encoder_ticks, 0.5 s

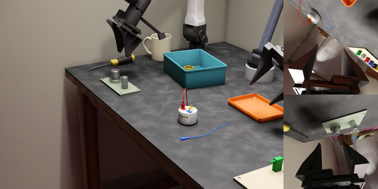R joints 15 -1 114 31 99 16, 423 -216 101, 59 0 -81, 5 100 3, 64. L joints -30 -54 152 30 57 8, 281 315 116, 84 -14 -52, -12 89 -44, 75. Camera 1082 1132 569, -44 -81 -39, -88 48 0
2223,2042,3350,2399,3176,2226,64,1710,1438,3783,2384,2700,2134,75

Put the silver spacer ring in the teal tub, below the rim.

2249,2174,3222,2460,3188,2226,64,1710,1438,3783,2384,2700,2134,75
